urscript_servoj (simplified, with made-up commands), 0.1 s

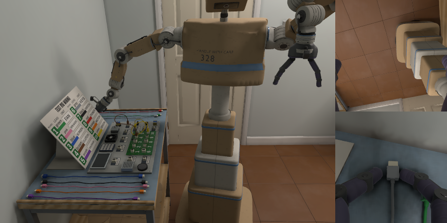R joints -10 75 -82 59 25 -29 -118, 98 -818 14, 32 -69 -65, -91 -42 -1, 21, tips 0 -19 146, 0 18 147. L joints 143 35 -122 103 -84 40 -122, 360 303 416, 0 0 -100, 0 -100 0, 126, tips 0 75 146, 0 -74 147. Torso joints 660. Base. Camera 1364 98 772, -86 -26 -45, -27 96 -5
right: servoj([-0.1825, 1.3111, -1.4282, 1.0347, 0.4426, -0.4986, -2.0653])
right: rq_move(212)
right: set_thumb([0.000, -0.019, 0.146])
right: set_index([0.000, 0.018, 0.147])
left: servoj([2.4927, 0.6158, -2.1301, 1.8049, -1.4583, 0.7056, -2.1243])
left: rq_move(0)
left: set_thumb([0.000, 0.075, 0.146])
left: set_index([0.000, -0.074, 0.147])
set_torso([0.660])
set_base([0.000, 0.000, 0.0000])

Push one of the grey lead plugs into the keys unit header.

right: servoj([-0.1807, 1.3077, -1.4274, 1.0300, 0.4373, -0.4956, -2.0647])
right: rq_move(254)
right: set_thumb([0.000, -0.015, 0.146])
right: set_index([0.000, 0.014, 0.146])
left: servoj([2.4930, 0.6149, -2.1298, 1.8046, -1.4586, 0.7061, -2.1240])
set_base([0.000, 0.000, 0.0004])
